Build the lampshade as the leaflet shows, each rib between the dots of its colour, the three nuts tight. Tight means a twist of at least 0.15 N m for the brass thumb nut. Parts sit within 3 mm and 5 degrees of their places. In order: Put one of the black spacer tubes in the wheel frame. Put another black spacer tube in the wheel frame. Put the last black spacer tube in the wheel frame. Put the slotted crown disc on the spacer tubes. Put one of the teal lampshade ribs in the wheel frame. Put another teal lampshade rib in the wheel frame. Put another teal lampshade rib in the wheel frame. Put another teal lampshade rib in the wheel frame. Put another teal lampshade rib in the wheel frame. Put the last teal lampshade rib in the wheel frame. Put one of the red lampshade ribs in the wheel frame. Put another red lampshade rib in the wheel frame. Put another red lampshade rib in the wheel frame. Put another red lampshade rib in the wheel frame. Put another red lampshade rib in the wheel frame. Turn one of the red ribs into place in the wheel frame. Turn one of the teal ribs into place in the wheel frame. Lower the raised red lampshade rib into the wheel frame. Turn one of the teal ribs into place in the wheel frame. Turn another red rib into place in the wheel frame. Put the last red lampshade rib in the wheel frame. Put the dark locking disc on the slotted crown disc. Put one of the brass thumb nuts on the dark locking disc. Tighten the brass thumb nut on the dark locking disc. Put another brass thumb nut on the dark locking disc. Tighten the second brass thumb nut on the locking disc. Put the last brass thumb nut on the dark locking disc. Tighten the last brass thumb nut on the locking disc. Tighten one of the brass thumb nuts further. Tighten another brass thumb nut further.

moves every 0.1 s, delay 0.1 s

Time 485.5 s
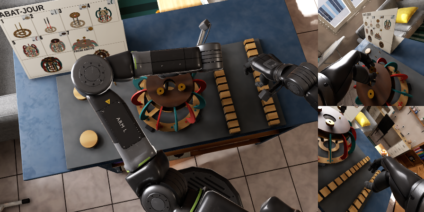C575 R580738339500600500448500586036t515522624i523572625m506572625r490540566l479539560e643689258 L508730345499599510599503485017t516469624i524437625m506437626r489457556l478458551e461670313

hold
Lt500493498i499504499m500505498
hold
hold
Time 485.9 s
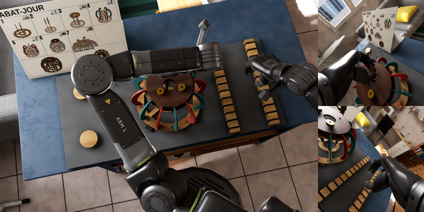C575 R580738339500600500448500586036t515522624i523572625m506572625r490540566l479539560e643689258 L508730345499599510599503484017t515469624i524437625m506437626r489457556l478458551e461670313

Li499503499
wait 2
L501501500497500500500
L502504501494500500500
L501505501495500500500
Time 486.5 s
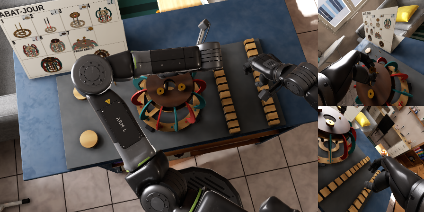C575 R580738339500600500448500586036t515522624i523572625m506572625r490540566l479539560e643689258 L508731345499600507599502484018t515470624i523437625m506437626r489457556l478458551e462670314

L500505499
L500505498
L500505498
L501505499
